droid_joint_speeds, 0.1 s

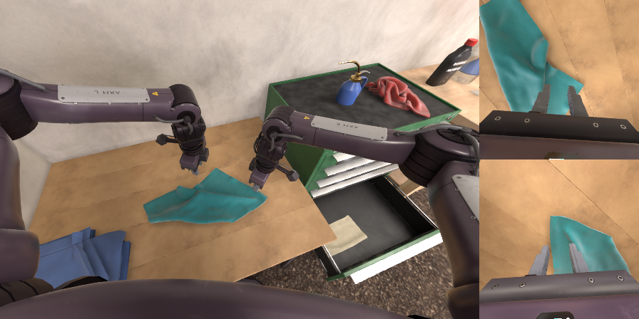R joints 83 21 -97 90 -75 -7 91, 477 -26 878, 4 9 -100, -92 39 0, 35. L joints 103 38 -117 101 -71 -1 58, 500 196 917, 11 9 -99, 99 -9 10, 30. Torso joints 748. Base. Head 6 52. Camera 132 8 1452, 61 6 -79, 10 -100 0

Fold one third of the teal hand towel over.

[-0.05, 0.02, -0.03, -0.04, 0.05, -0.02, 0.02, 0.69, -0.08, -0.20, 0.04, -0.38, 0.08, 0.21, -0.33, 0.68, 0.000, 0.000, 0.000, 0.00, 0.00, 0.00]
